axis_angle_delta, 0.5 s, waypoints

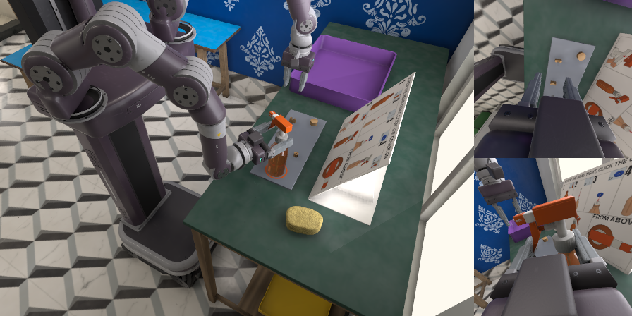R 454 136 157, 47 88 0, 88 -47 -7, 76. L 406 367 174, 0 0 -100, 100 0 0, 46. Base. Camera 656 -504 814, -31 57 -76, 88 48 0

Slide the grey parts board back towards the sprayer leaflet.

right position: -0.1 -0.1 -0.2; rotation: -0.46 0.89 0.04 0.7; gripper: 9.4
left position: 0.1 0.0 -0.1
